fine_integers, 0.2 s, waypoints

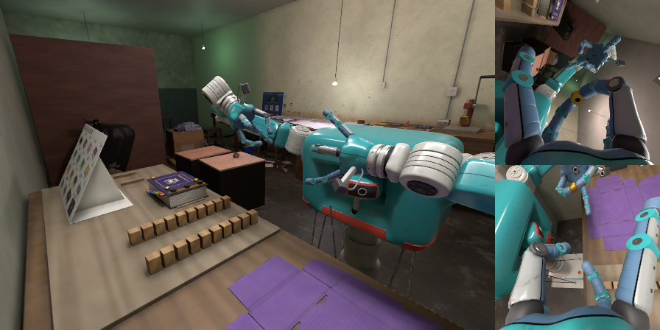R 371 -149 286, -16 81 -57, 56 -40 -72, 27, tips 0 -22 122, 95 0 110, 0 18 121, -95 0 110. L 356 13 279, -2 -100 -3, 95 -2 30, 13, tips 0 13 111, 76 0 122, 0 -13 111, -84 0 118. Base. Camera 811 320 410, -60 -74 -30, -77 63 -1
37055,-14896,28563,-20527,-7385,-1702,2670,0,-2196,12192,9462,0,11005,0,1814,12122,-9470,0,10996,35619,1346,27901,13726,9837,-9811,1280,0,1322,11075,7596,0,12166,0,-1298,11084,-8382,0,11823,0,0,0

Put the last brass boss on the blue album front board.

36759,-12676,28375,-19450,-6177,-1962,3401,0,-2409,12295,9639,0,10860,0,2338,12280,-9689,0,10879,35604,1052,27954,13460,9838,-9867,0,0,895,10794,7590,0,12172,0,-527,10643,-8345,0,11836,11,3,-7
